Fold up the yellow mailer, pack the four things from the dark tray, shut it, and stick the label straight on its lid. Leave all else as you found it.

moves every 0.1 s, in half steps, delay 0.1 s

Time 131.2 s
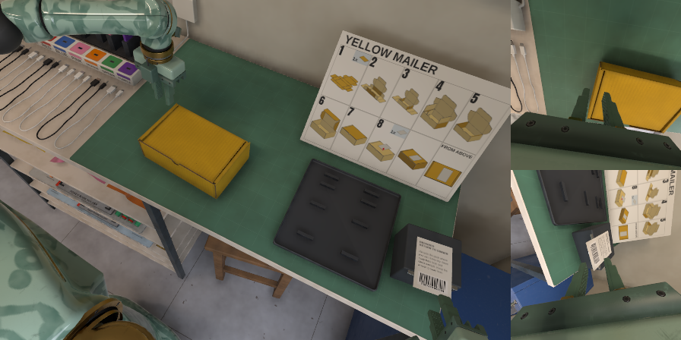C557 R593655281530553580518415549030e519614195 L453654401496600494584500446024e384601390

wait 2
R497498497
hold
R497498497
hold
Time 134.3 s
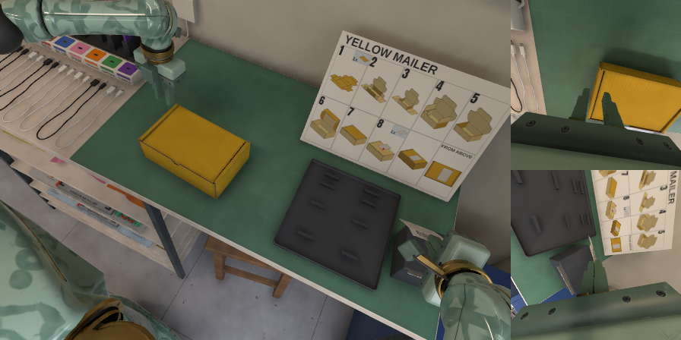C557 R584638310527567569528426562000e532612213 L453654401496600494584500446024e384601390

R417502590493504506500
R412502585494504504500
R407502581494504504500e529496568
R403500575495504502500
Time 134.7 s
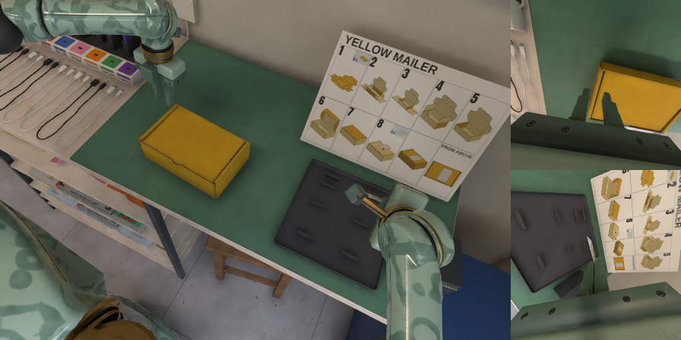C557 R566639329526572564532431565000e539613226 L453654401496600494584500446024e384601390

R400496572497504501500
R397500569499504502500
R395498568500504500500
R394498565501504498500
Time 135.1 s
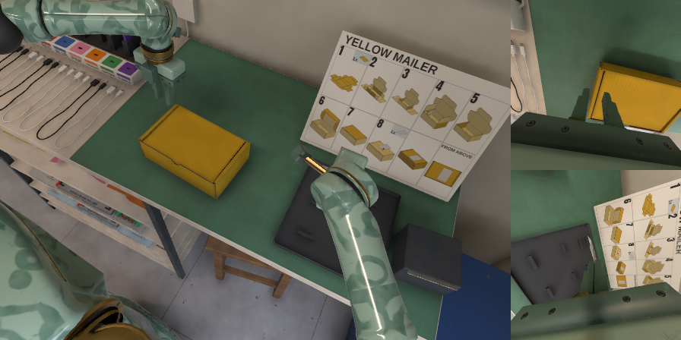C557 R545639344527574561534433566000e543612243 L453654401496600494584500446024e384601390

R394498565503504497500
R395498564505504498500
R392498560505504498500e485480613
R389500552506504496500e477478611
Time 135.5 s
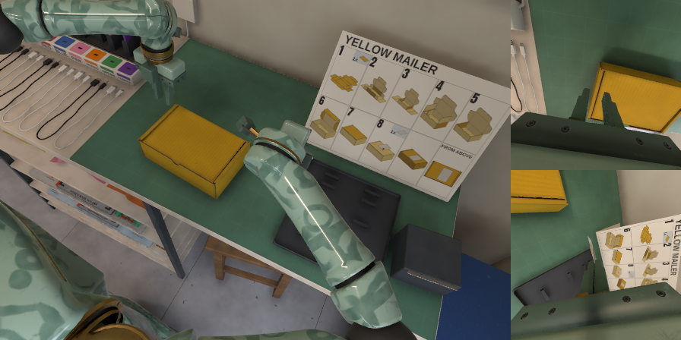C557 R522639358531572562535431563000e542609266 L453654401496600494584500446024e384601390

R385500547507504494500e465476615
R381500539509504493500
R380500532511504494500
R377504526511502494500
